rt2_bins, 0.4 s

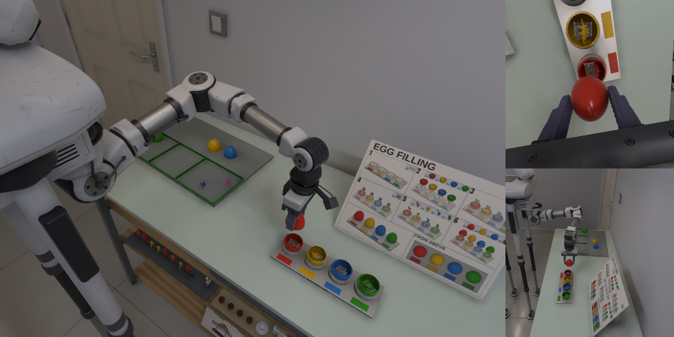R 553 -402 129, 0 0 -100, -100 -1 0, 50. Base. Camera 33 -589 761, 64 41 -65, 58 -82 5

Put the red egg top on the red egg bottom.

0 125 121 128 128 128 128 143 128 128 128
